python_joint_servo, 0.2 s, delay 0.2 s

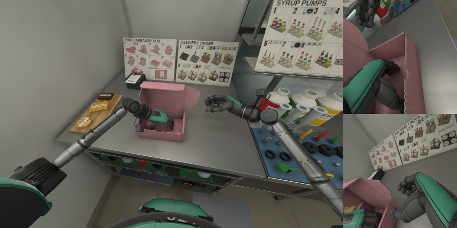R joints 18 39 -17 103 86 -41 33, 525 -104 146, 1 93 -36, 100 -2 -3, 45, tips 15 17 124, 21 77 125, 4 77 125, -12 77 122, -27 79 109. L joints 28 37 -34 105 63 -69 -32, 451 110 16, 2 -1 -100, -39 92 -2, 90, tips 15 6 124, 21 -99 125, 4 -100 125, -12 -100 122, -28 -100 105. Torso joints 274. Base. Head 7 42. Camera 115 17 509, 68 8 -73, 12 -99 -1
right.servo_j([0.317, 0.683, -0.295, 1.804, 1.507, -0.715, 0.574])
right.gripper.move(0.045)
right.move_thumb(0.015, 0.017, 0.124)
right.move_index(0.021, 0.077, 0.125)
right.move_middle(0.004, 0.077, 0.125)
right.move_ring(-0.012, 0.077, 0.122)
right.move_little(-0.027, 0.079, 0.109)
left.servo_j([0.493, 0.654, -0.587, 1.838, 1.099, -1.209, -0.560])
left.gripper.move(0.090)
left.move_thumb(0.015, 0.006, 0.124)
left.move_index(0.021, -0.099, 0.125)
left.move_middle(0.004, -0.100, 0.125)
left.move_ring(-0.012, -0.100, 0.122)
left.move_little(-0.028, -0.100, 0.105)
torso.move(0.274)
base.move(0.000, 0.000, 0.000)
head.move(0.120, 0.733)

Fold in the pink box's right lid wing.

right.servo_j([0.660, 0.533, -0.475, 1.455, 1.402, -0.849, 0.501])
right.move_index(0.021, 0.077, 0.126)
right.move_middle(0.004, 0.076, 0.126)
left.servo_j([0.491, 0.644, -0.601, 1.807, 1.095, -1.203, -0.576])
left.gripper.move(0.075)
left.move_thumb(0.013, -0.002, 0.126)
left.move_middle(0.003, -0.104, 0.126)
left.move_little(-0.028, -0.099, 0.105)
